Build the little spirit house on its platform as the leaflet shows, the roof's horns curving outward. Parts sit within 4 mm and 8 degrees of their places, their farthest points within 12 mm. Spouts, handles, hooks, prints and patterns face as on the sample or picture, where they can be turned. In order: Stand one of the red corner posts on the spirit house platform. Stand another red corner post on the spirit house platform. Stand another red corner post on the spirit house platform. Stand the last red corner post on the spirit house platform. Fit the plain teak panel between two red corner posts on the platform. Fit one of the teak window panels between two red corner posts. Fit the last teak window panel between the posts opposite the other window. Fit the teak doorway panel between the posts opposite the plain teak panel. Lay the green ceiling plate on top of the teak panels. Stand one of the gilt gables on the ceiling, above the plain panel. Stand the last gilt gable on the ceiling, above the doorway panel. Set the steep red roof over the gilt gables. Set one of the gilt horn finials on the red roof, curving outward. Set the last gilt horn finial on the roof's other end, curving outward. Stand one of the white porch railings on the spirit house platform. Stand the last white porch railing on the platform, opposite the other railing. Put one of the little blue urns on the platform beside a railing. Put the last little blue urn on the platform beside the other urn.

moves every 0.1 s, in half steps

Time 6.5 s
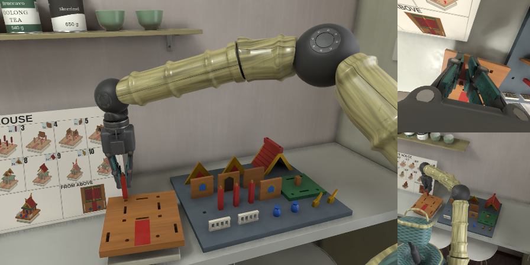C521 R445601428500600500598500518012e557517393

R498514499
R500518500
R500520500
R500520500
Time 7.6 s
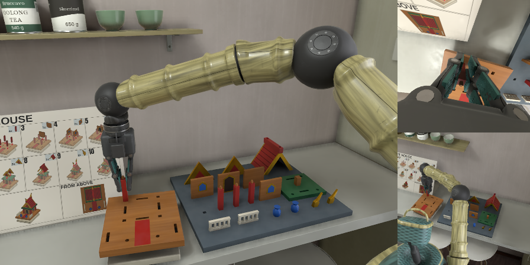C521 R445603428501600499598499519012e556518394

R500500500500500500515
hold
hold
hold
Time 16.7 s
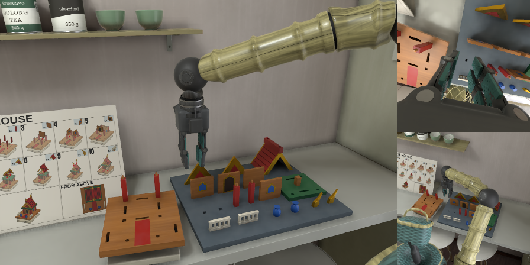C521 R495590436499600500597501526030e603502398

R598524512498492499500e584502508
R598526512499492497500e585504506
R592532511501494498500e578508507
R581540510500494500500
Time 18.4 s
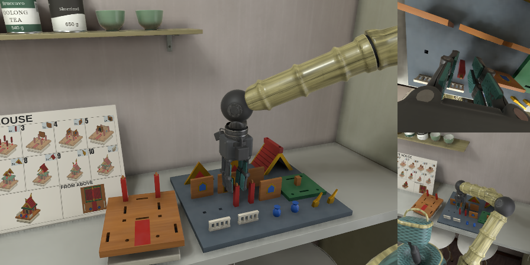C521 R522612439499600500595501532030e627507403

R500532500
R499516497
R499508497
hold
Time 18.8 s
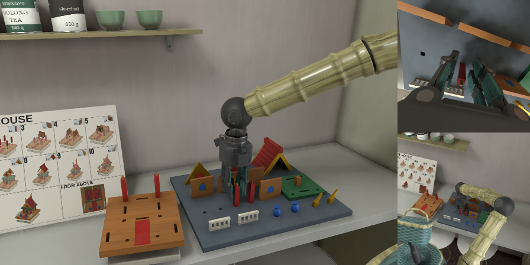C521 R522616439499600500595501532030e626508404

hold
R500500500500500500470
hold
hold
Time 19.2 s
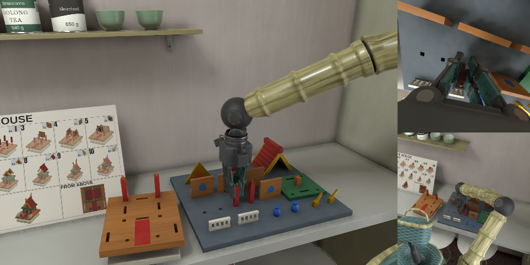C521 R522617439499600500595501532013e626509404

hold
hold
hold
R500496500
R500486500
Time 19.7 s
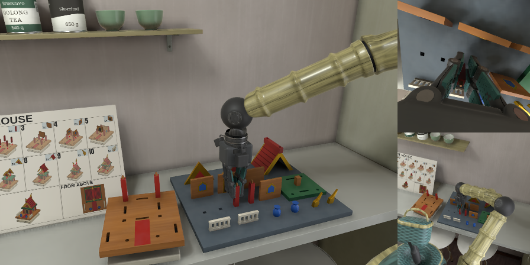C521 R522616439499600500595501532012e626508404

R499470497
R489448491e502482486
R474430484500502500500e493476481
R452434471501504498500e471474478
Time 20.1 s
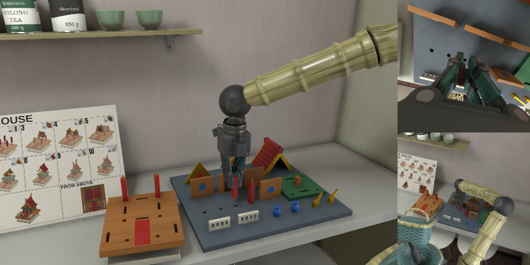C521 R520606437499600500595501531012e626505401

R431448458501504498500e448474479
R420466448500504500500e435478479
R415474446499506502500e429482481
R414482448500506500500e426488484
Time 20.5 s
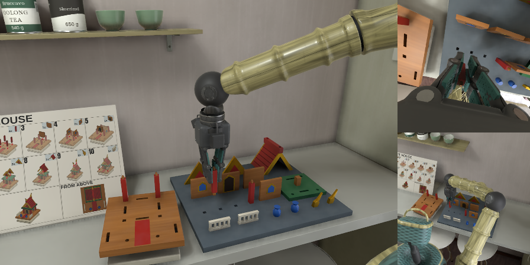C521 R503597427500600500596500527012e613500396

R410486450500504500500e423490485
R410488452499504502500e422494484
R408486456499504502500e422498482
R407486462500504500500e418504482
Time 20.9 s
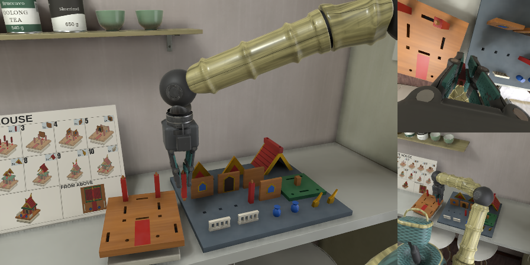C521 R483594416500600500597500524012e595498392

R405488468502506501500e418508482
R402488469501506503500e416510482
R403492471500504500500e414516481
R407504473500504500500e413522483
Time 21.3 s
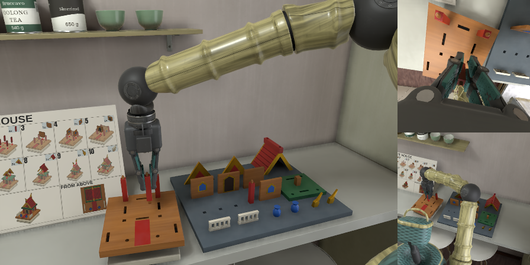C521 R462591410500600500598500520012e576501388

R414520476501504503500e422526484
R445530486e449522492
R476532494e473518501
R494524499e491510505
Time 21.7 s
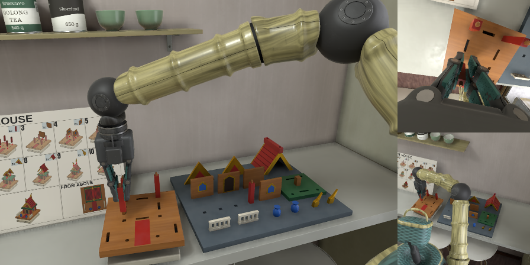C521 R449597406500600501598500518012e563506386

R500514500500500500500
hold
hold
R502500501
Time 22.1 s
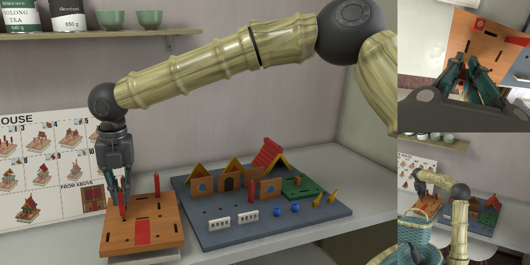C521 R449599406500600501598500518012e563506386

hold
hold
R500502500
R500506500
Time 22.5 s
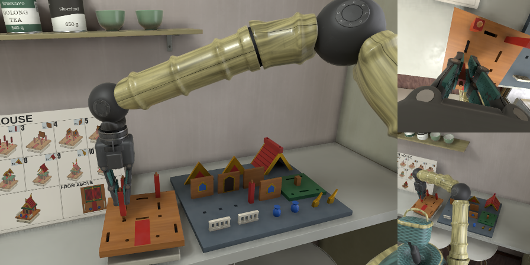C521 R449599406500600501598500518012e563506387

R500512500
R500516500
R500518500
R500518500
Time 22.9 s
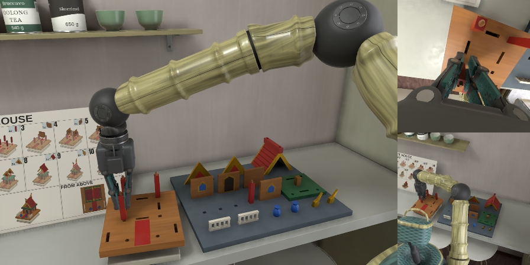C521 R449602406500600500598500518012e562507387

R500520500
R500520500
R500516500
hold
R500514500500500500500
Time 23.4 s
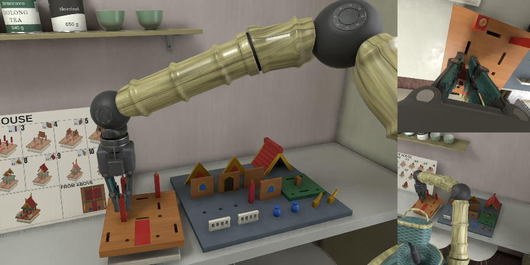C521 R449603406499600500598501518012e562508387

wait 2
R500508500
R500502500
R500500500503500499500
R500500500503500499515
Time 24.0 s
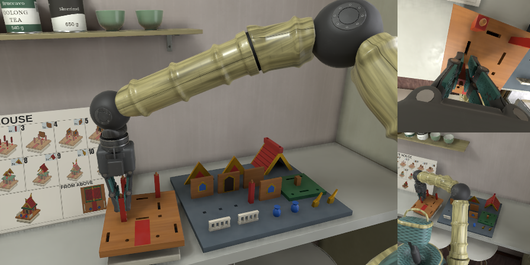C521 R449603406499600501598500518012e562507387

hold
hold
hold
R498496499
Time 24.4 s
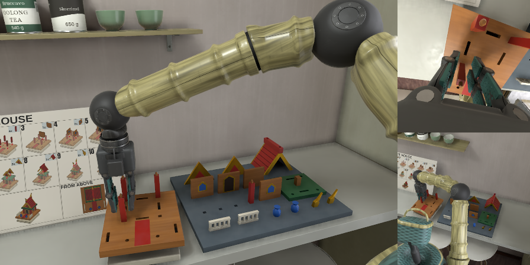C521 R449603406500600501598500518027e561507387

R498486499e505500504
R500470500
R505442502500502500500
R512420503500504500500
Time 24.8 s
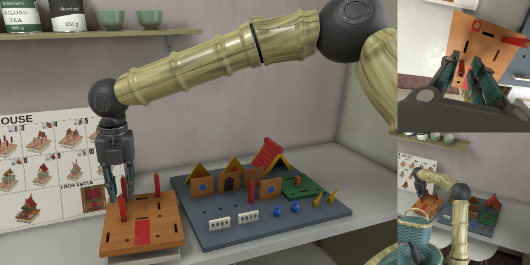C521 R449594407500600501598500517027e563505386

R540432514500514500500e545468494
R567460526498526499500e564468500
R582484533497534501500e566468499
R579496529500536500500e562470495
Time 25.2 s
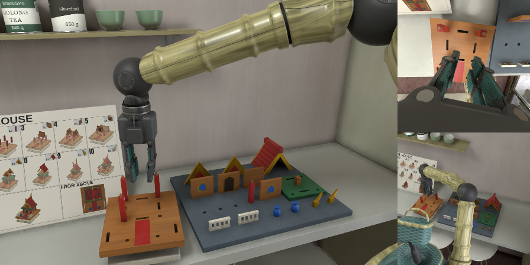C521 R462586411499600501600501501027e575498384

R575506528500536500500
R574510529500536500500
R578510531498536499500e553478494
R577508529498536499500e553482495
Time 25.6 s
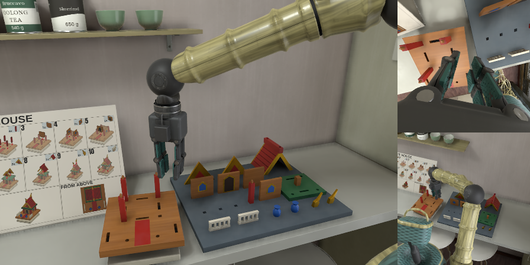C521 R481588419499600500595501470027e588492383

R579512529500536500500e550482492
R577512529501536498503e547480488
R575510528499536497503
R576510530498536499500
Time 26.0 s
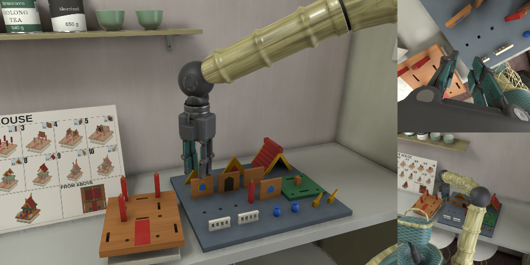C521 R498591425499600500583500445030e599488381

R576510530500536500500e546484486
R577510528500536500500e543486487
R577510528500536500500e540486485
R576512530501536498500e537488486
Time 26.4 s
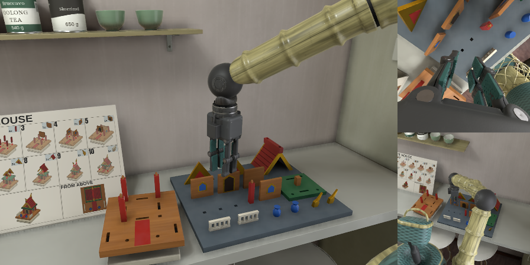C521 R515593432499600500565501424030e609484378

R575512528501536498500e534490487
R577514528500536500500
R577522529500534500500
R571528528498532499500
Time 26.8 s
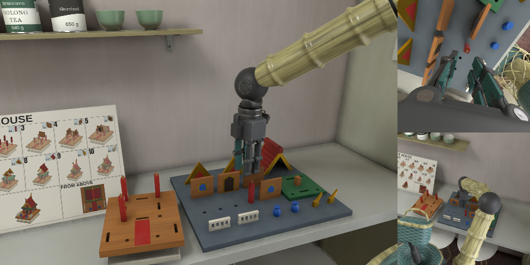C521 R532598438498600500542501409030e617482375

R553532520499522497500e516502503
R532532512501510498500
R515524505
R504512502
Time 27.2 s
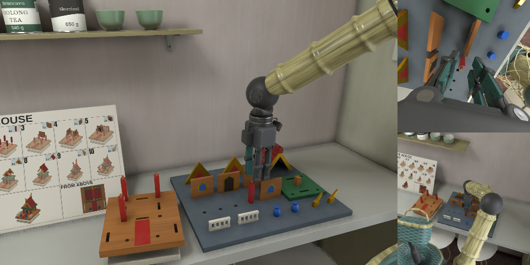C521 R539604441499600500535500406030e619483376

hold
R498500499500502500500
hold
R500500500
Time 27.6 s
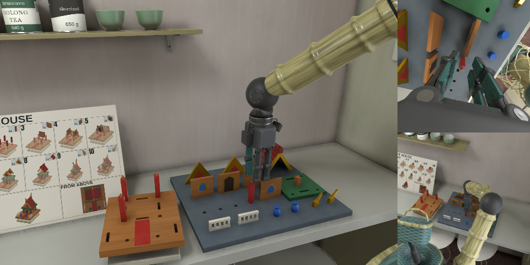C521 R539604441499600500534500406030e619483377

R500502500
R500510500
R501520498
R501538498503502499500
